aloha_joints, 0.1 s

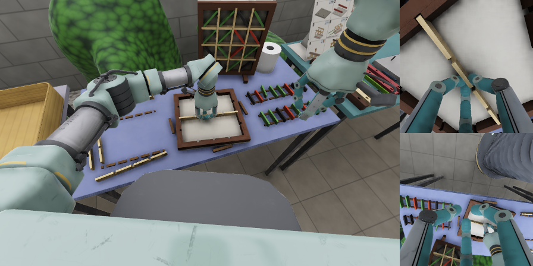R joints 94 51 -71 125 -125 135 115, 385 -236 280, 0 0 -100, 0 100 0, 20, tips 0 -18 147, 16 9 146, -16 9 146. L joints 71 9 -84 72 -143 103 40, 551 13 24, 4 0 -100, 98 17 4, 1, tips 0 11 146, 4 -6 145, -6 -5 144. Torso joints 379. Base. Camera 93 3 600, 54 4 -84, 7 -100 0
[1.240, 0.161, -1.474, 1.260, -2.498, 1.804, 0.704, 0.01, 0.000, 0.011, 0.146, 0.004, -0.006, 0.145, -0.006, -0.005, 0.144, 1.647, 0.896, -1.244, 2.174, -2.188, 2.360, 2.013, 0.14, 0.000, -0.018, 0.147, 0.016, 0.009, 0.146, -0.016, 0.009, 0.146, 0.379, 0.000, 0.000, 0.000]

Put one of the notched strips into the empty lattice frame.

[1.240, 0.159, -1.476, 1.255, -2.495, 1.804, 0.701, 0.19, 0.000, -0.012, 0.131, -0.021, 0.012, 0.122, 0.018, 0.010, 0.124, 1.647, 0.895, -1.246, 2.170, -2.188, 2.360, 2.010, 0.14, 0.000, -0.018, 0.146, 0.016, 0.009, 0.146, -0.016, 0.009, 0.146, 0.379, 0.000, 0.000, 0.000]
